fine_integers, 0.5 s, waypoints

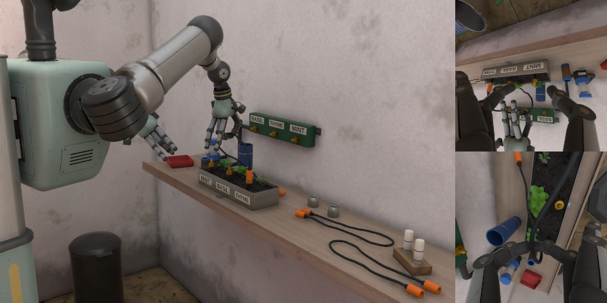R 691 -38 1003, 21 -5 -98, -98 7 -21, 0, tips 0 -10 129, 23 93 137, 0 4 130, -23 91 138. L 535 105 974, 53 -42 -74, 62 78 0, 53, tips 0 36 145, 23 -101 131, 0 -35 147, -23 -103 129. Base. Camera -482 -989 1349, 75 61 -25, 64 -77 1
69059,-3772,100271,-20435,22103,-2648,0,0,-997,12875,2303,9258,13749,0,383,13049,-2303,9107,13772,53530,10483,97412,7985,22850,-3121,5344,0,3636,14502,2303,-10114,13057,0,-3478,14672,-2303,-10279,12905,0,0,0

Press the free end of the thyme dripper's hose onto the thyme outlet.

70330,-7372,106461,-19894,22415,-2934,0,0,-500,12580,2303,8943,14007,0,-402,12573,-2303,7891,14401,53540,10481,97408,7986,22852,-3118,5333,0,3645,14494,2303,-10305,12922,0,-3465,14675,-2303,-10304,12903,-3,6,1
